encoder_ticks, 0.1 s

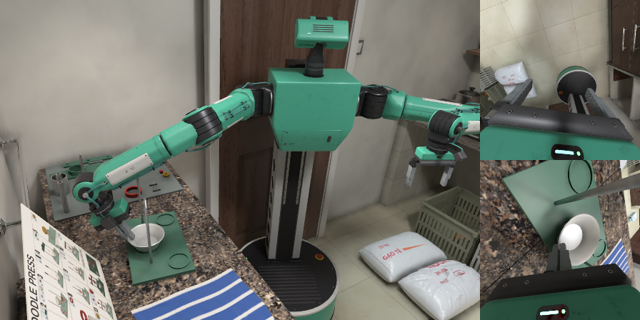R joints 99 23 121 61 70 93 103, 535 -647 51, -2 47 -88, -1 88 47, 3. L joints 84 68 -72 126 96 -101 58, 448 317 188, 0 0 -100, 0 -100 0, 110. Torso joints 684. Base. Camera 1448 -392 814, -88 7 -47, 7 100 3
3177,2307,3423,2737,2844,3106,3218,3,3006,2825,1227,3484,3136,896,2710,110,684,0,0,2048

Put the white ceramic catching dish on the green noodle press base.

3170,2310,3427,2732,2847,3104,3219,0,3006,2824,1226,3483,3136,896,2710,110,684,0,0,2048
